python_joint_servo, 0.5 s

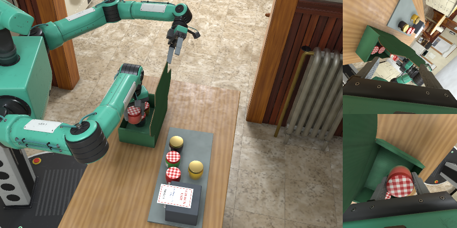R joints 116 32 -104 111 -71 82 -39, 509 -94 126, 1 0 -100, -92 -40 -1, 57. L joints 94 38 -81 68 148 -83 41, 675 139 237, -24 -85 -47, 27 -53 81, 98. Torso joints 494. Base. Camera 568 -1121 1172, 6 70 -71, 100 -6 3
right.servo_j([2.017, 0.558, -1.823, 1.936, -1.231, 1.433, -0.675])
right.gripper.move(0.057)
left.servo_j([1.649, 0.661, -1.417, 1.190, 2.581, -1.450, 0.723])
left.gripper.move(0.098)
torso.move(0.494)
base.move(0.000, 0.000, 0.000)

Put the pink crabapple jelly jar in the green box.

right.servo_j([2.013, 0.539, -1.818, 1.922, -1.228, 1.436, -0.679])
right.gripper.move(0.040)
base.move(0.000, 0.000, 0.001)
